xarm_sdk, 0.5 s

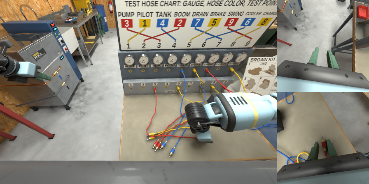R 312 -332 46, -11 -55 -82, -98 20 0, 27. L 503 437 259, 57 1 -82, 0 -100 -1, 27. Base. Head 0 47. Camera 142 0 549, 68 0 -73, 0 -100 0
right.set_servo_cartesian([311.6, -331.8, 46.1, -179.9, -34.4, -101.7])
right.set_gripper_position(208)
left.set_servo_cartesian([502.6, 437.1, 259.5, -179.5, -34.7, -0.3])
left.set_gripper_position(212)
base.move(0.0, 0.0, 0.0)
head.move(0.0, 46.9)

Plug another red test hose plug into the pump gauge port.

right.set_servo_cartesian([312.4, -334.6, 16.0, -180.5, -34.6, -101.3])
left.set_servo_cartesian([502.8, 437.3, 259.3, -179.5, -34.6, -0.3])
base.move(0.0, 0.1, 0.0)
